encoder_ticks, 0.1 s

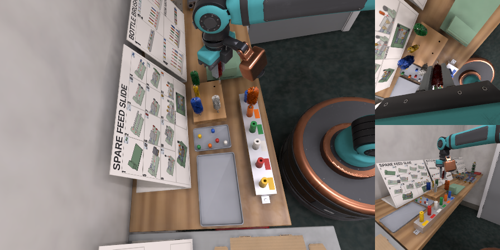R joints 29 0 99 -1 81 -149, 577 -294 175, -1 -2 -100, -86 -50 2, 20. Camera 709 144 731, 3 -46 -89, -94 29 -18
2379,2043,3171,2032,2974,351,20

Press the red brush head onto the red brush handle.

2306,2005,3176,2021,3003,426,0
